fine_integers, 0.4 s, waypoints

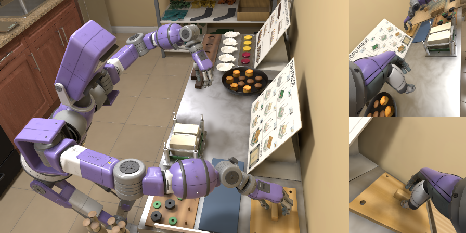R 812 -163 42, 27 1 -96, 96 1 27, 38, tips 15 20 124, 21 73 125, 4 74 125, -12 74 122. L 494 363 151, 1 -1 -100, -70 71 -1, 42, tips 15 -18 125, 23 -76 125, 6 -75 126, -10 -40 66. Base. Camera 705 -759 936, -24 72 -65, 97 23 -10
81161,-16321,4194,20594,20902,2938,3769,1499,2050,12440,2102,7288,12533,399,7351,12502,-1226,7392,12176,49361,36308,15059,-11952,29025,-124,4244,1501,-1811,12462,2349,-7566,12542,607,-7545,12586,-972,-4014,6603,0,0,0

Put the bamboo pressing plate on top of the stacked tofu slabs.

81182,-16307,3243,20586,20897,2941,2408,1511,2779,12439,2100,6444,12535,401,6690,12503,-1225,6544,12176,49354,36315,15065,-11951,29024,-125,4273,1503,-1821,12464,2345,-7537,12538,604,-7550,12583,-973,-4009,6544,-1,1,0
